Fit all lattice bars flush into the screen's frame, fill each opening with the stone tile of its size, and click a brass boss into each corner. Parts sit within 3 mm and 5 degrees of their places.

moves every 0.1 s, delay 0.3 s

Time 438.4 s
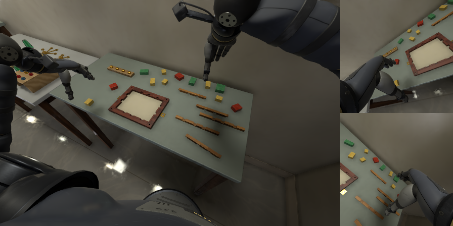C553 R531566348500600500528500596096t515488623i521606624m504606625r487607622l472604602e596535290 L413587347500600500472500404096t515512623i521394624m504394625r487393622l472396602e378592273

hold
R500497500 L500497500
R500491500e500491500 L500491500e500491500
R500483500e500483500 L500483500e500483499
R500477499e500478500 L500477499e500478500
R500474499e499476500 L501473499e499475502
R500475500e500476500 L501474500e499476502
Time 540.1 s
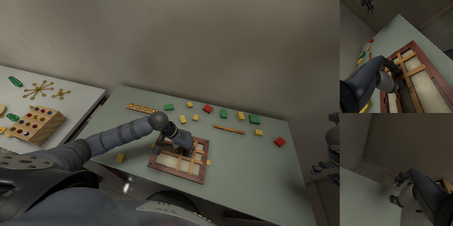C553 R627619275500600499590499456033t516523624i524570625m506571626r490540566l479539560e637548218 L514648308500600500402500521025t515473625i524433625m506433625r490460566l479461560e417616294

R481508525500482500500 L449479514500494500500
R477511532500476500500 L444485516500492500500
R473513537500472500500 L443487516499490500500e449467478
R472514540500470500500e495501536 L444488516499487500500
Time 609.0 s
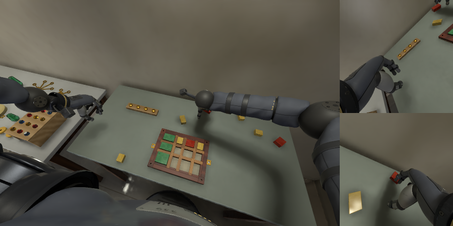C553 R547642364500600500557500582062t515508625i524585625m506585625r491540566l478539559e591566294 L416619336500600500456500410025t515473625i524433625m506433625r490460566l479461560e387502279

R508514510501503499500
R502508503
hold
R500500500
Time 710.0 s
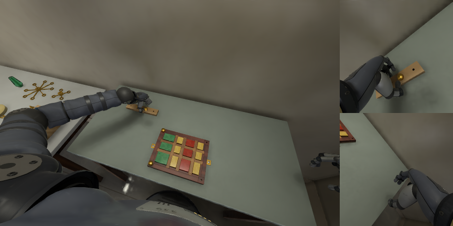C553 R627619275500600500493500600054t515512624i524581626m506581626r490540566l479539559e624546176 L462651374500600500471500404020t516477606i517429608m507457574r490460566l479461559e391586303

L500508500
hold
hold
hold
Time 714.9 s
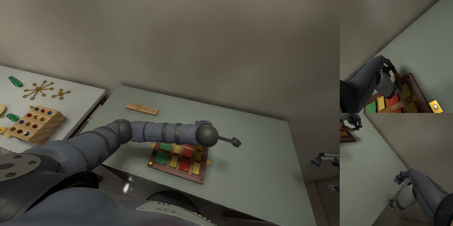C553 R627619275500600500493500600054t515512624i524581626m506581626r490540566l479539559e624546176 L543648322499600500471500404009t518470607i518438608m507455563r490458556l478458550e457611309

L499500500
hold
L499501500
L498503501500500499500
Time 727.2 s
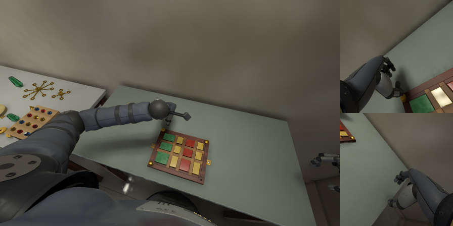C553 R627619275500600500493500600054t515512624i524581626m506581626r490540566l479539559e624546176 L494642351500600500471500404020t516478607i517429608m506457574r490460566l479461560e407596310

L446501533
L446502532
L450505530
L457510527
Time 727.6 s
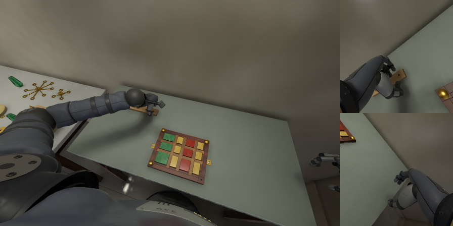C553 R627619275500600500493500600054t515512624i524581626m506581626r490540566l479539559e624546176 L471642365500600500471500404020t516478607i517429608m506457574r490460566l479461560e392585304

L468517520
L480522512
L491519505
L497510501
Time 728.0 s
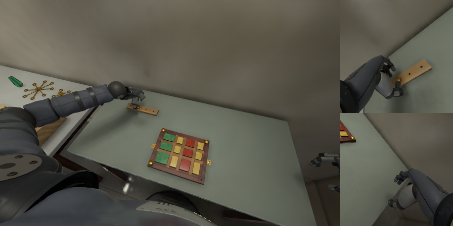C553 R627619275500600500493500600054t515512624i524581626m506581626r490540566l479539559e624546176 L452646376500600500471500404020t516478607i517429608m506457574r490460566l479461560e386581300

L500502500
hold
hold
L501506500
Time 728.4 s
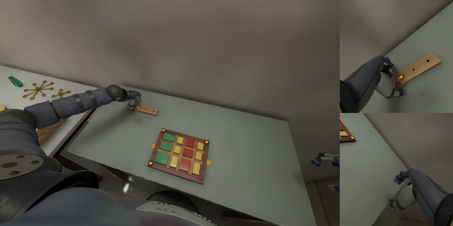C553 R627619275500600500493500600054t515512624i524581626m506581626r490540566l479539559e624546176 L449651378500600500471500404020t516478607i517429608m506457574r490460566l479461560e386582300

L502512500
L501513499
L500510500
L500506500
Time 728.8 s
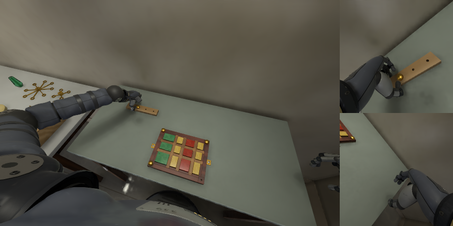C553 R627619275500600500493500600054t515512624i524581626m506581626r490540566l479539559e624546176 L450654378500600500471500404020t516478607i517429608m506457574r490460566l479461560e387584300

Le500497502
hold
hold
Lt501496500i501505500
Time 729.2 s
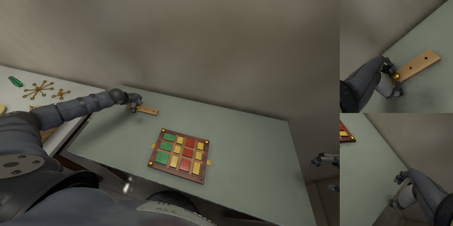C553 R627619275500600500493500600054t515512624i524581626m506581626r490540566l479539559e624546176 L450657378500600500471500404020t516478607i517429608m506457574r490460566l479461560e388584300

Lt501495500
Li501505500
Li500505500
Lt500498500i500505500
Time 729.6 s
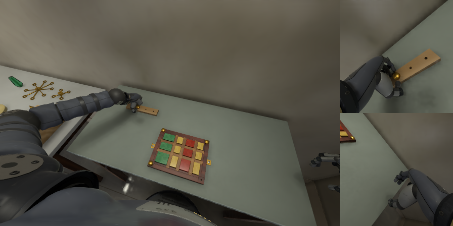C553 R627619275500600500493500600054t515512624i524581626m506581626r490540566l479539559e624546176 L450656378500600500471500404015t517475607i517432608m506457574r490460566l479461560e388584300

Li500505500
Lt500497499i501506499
Lt500500499i500502499
Lt500498498i500503497m500500499r500500499l500500499
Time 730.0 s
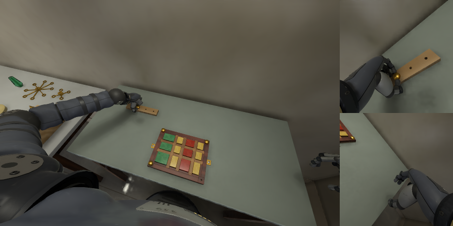C553 R627619275500600500493500600054t515512624i524581626m506581626r490540566l479539559e624546176 L450656378500600500471500404010t517472607i518437609m506457574r490460566l479461560e388584300

Lt500495498i501505497m500500497r500500497l500500497
Li501506497l501500497
Lt501494498i501507498m500500497r500500497
Lm500500497r500500497l501499497
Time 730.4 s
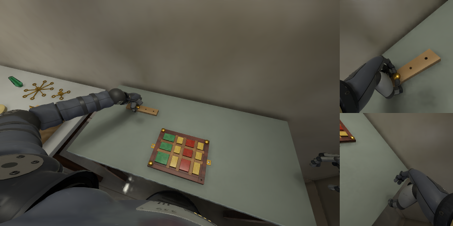C553 R627619275500600500493500600054t515512624i524581626m506581626r490540566l479539559e624546176 L450656378500600500471500404009t517471606i518438607m506457573r490460565l479461558e388584300

Lm500500497
Lm500500497r500500497l500500498
Li501508496m500500497r500500497l500500498
hold
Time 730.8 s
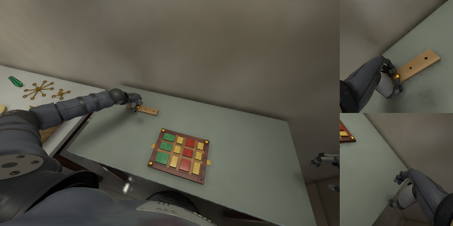C553 R627619275500600500493500600054t515512624i524581626m506581626r490540566l479539559e624546176 L450656378500600500471500404008t518470607i518438608m506457569r491460561l479460555e388584300

Lm500500497r499499498l500499498
L500500500
L500498500
L500496500m500499498r500499499l500499499
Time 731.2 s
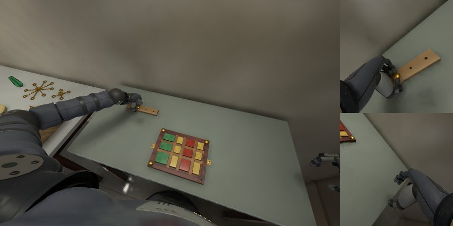C553 R627619275500600500493500600054t515512624i524581626m506581626r490540566l479539559e624546176 L450656378500600500471500404008t518470607i518438608m506457566r490460558l479460553e388584300

L500493500
L500492500
L500491500m500499500r500499499
L500489499
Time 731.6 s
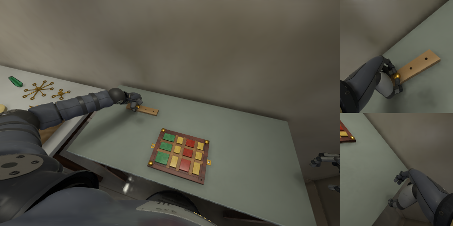C553 R627619275500600500493500600054t515512624i524581626m506581626r490540566l479539559e624546176 L450655378500600500471500404008t518470607i518438608m506456563r490459557l478459551e387583300

L504485495500503500500
L510483488500508500500
L519486477500512500500
L527490467500515500500
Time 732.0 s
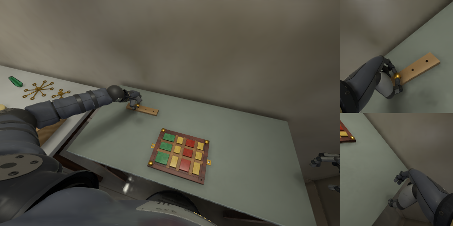C553 R627619275500600500493500600054t515512624i524581626m506581626r490540566l479539559e624546176 L451650377500600500470500405009t518470607i518438608m506455563r490458556l478459551e386581300

L533495459500518500500
L536497456500520500500
L538499454499520500500
L538500454499520500500
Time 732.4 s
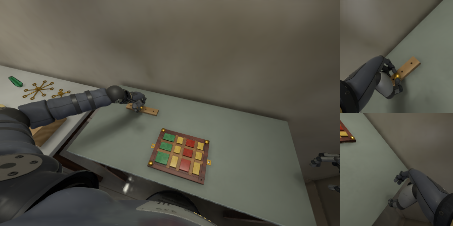C553 R627619275500600500493500600054t515512624i524581626m506581626r490540566l479539559e624546176 L462645364500600501450501414009t518470607i518438608m506455563r490458556l478459551e384579298

L538500454499521500500
L538500454500521500500e510508508
L538500454500520500500
L538500454500520500500
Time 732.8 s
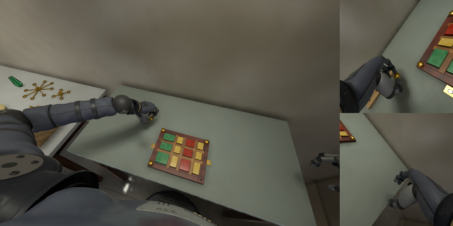C553 R627619275500600500493500600054t515512624i524581626m506581626r490540566l479539559e624546176 L478645344500600500426500433009t518470607i518438608m506455563r490458556l478459551e386582299

L538500454499520499500
L538500454499520499500
L538500454500520500500
L538499454500520500500t499496497r500499500
